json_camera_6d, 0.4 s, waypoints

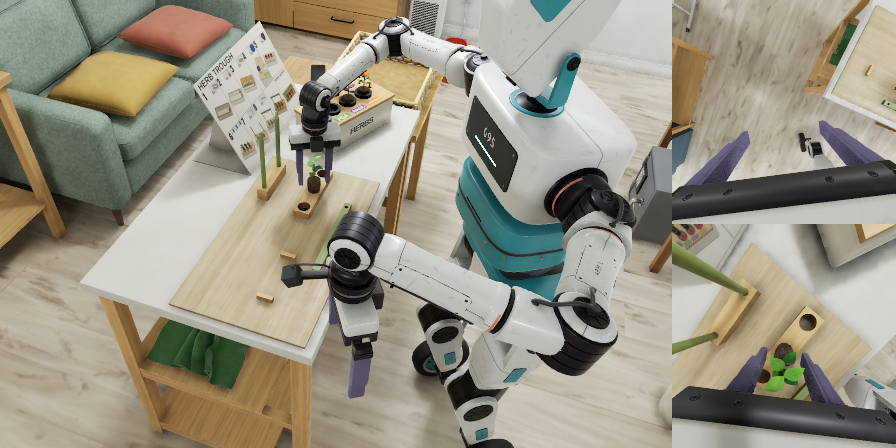R -60 -125 1554, -4 71 70, 98 -11 16, 62. L 16 206 913, -4 71 70, -22 -69 69, 128. Base. Camera 1874, 4 -71 -70
{"right": {"position": [-0.060, -0.125, 1.554], "rotation": [-0.193, -0.693, 0.695, 0.980, -0.108, 0.165], "gripper": 0.062}, "left": {"position": [0.016, 0.206, 0.913], "rotation": [-0.975, 0.126, -0.182, -0.218, -0.691, 0.689], "gripper": 0.128}, "base": [0.000, 0.000, 0.000]}

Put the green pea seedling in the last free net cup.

{"right": {"position": [-0.060, -0.130, 1.549], "rotation": [-0.193, -0.693, 0.695, 0.981, -0.109, 0.163], "gripper": 0.031}, "left": {"position": [0.016, 0.206, 0.913], "rotation": [-0.975, 0.126, -0.182, -0.218, -0.691, 0.689], "gripper": 0.128}, "base": [0.000, 0.000, 0.000]}
